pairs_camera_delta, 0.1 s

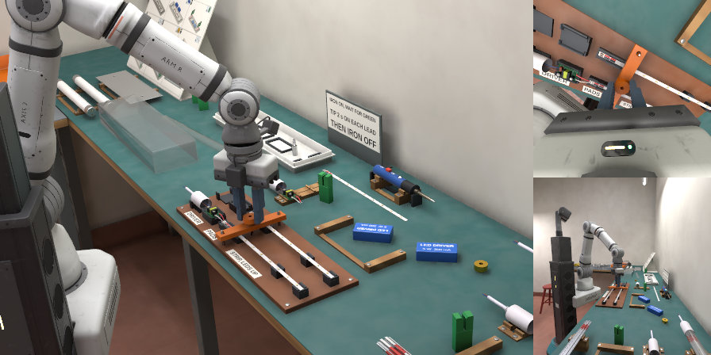R -30 69 1494, 7 90 43, 87 15 -47, 26. Base. Camera 761, -8 -90 -43

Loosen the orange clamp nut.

position x=+0 y=-1 z=+0 rotation rx=-1.8 ry=-25.5 rz=-12.3 grip=-26 | base forward=+0 left=+0 turn_left=+0.0
